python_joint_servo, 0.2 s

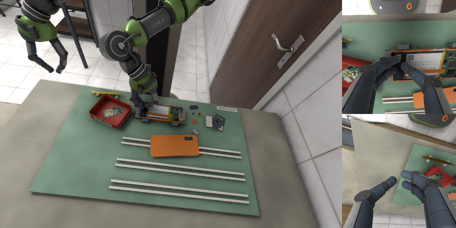R joints 8 -24 118 -32 -66 -105, 383 -302 980, 25 8 -97, -32 95 0, 8, tips 0 -13 145, 12 12 147, -12 12 147. L joints -42 12 68 -35 -103 -57, 422 2 890, 1 4 -100, 14 99 4, 5, tips 0 12 147, 12 -10 148, -12 -10 148. Torso joints 827. Base. Camera 797 59 1388, -57 7 -82, -6 99 13
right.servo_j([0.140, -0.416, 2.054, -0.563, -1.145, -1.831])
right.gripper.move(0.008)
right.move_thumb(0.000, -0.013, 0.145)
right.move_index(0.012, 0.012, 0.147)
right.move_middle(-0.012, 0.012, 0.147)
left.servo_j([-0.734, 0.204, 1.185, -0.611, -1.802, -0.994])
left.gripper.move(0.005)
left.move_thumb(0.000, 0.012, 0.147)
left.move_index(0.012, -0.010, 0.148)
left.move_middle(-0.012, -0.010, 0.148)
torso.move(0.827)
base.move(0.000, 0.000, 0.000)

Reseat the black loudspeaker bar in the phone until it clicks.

right.move_middle(-0.012, 0.012, 0.146)
left.servo_j([-0.733, 0.205, 1.180, -0.611, -1.800, -0.992])
left.gripper.move(0.000)
left.move_thumb(0.000, 0.003, 0.143)
left.move_index(0.012, -0.003, 0.145)
left.move_middle(-0.012, -0.003, 0.145)
